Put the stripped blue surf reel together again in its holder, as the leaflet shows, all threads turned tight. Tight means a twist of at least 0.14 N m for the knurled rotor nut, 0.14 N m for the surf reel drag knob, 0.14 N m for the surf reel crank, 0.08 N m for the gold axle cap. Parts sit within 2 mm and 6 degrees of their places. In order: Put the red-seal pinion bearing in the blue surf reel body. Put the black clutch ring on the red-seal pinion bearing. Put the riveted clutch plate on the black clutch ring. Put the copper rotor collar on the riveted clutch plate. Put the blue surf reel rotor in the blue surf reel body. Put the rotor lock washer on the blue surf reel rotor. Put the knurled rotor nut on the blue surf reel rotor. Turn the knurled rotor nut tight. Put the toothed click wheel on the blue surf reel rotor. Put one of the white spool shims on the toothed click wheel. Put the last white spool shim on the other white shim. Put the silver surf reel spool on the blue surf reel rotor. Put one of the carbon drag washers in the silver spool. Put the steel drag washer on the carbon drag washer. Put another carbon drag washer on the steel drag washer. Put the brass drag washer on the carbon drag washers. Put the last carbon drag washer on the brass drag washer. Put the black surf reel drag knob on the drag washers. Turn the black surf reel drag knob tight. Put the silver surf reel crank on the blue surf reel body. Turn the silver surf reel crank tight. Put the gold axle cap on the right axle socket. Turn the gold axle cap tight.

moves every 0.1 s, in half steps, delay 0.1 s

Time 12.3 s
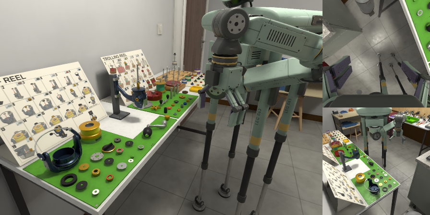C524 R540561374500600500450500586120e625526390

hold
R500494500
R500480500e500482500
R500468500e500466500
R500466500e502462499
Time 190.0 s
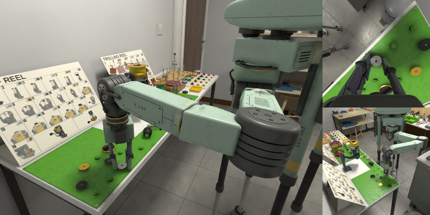C524 R468600370500600500405500468030e541544317

R501428511
R504420533
R507420558
R508420574
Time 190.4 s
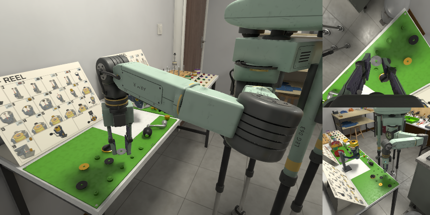C524 R468586373500600500405500468030e540537319

R507420576
R508420580
R510422579
R509422577
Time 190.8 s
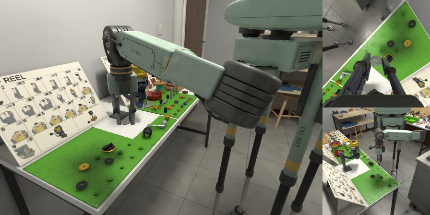C524 R470568390500600500405500468030e532525326

R507420578
R508420580
R508422580
R508424580
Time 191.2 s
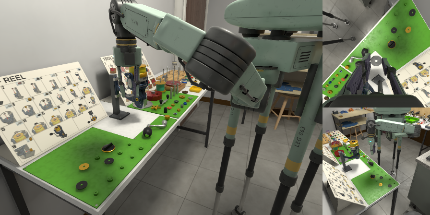C524 R472551407500600500405500468030e524514337

R509426586e465460567
R511438594e449482572
R510454599e449486576
R510474592e458490572
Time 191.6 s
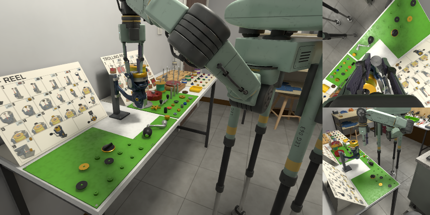C524 R475535426500600500405500468030e516506352

R509486582e457506564
R507496558e466510546
R502502532e482506524
R500502515
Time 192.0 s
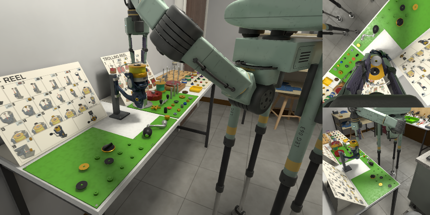C524 R477531443500600500405500468030e507505366

R502500508
hold
R501500502
hold
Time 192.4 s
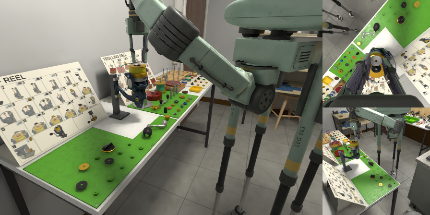C524 R477532445500600500405500468030e506505367

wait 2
R497502508
R493502519
R488504532
R485506540
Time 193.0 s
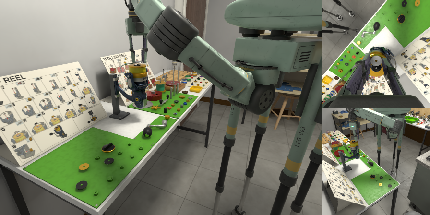C524 R476532447500600500405500468030e506505369

R489512534
R492516521
R495518509
R499516503
